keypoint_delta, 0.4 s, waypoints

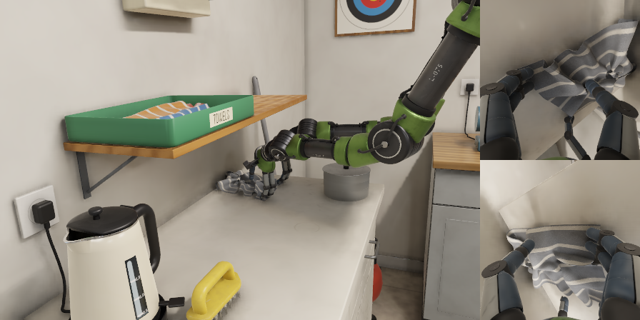R 97 445 1431, -34 90 27, 70 43 -57, 79, tips 0 -49 145, 12 48 146, -12 47 146. L 41 444 1285, -21 90 38, -44 -43 79, 80, tips 0 49 146, 12 -48 147, -12 -48 147. Base. Camera 482, -1 26 96, 100 5 0

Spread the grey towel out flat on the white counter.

R514502472496501501504503497t500500500i500503500m500504500 L504503459497501500504503494t500500500i500497500m500497500 B500500500
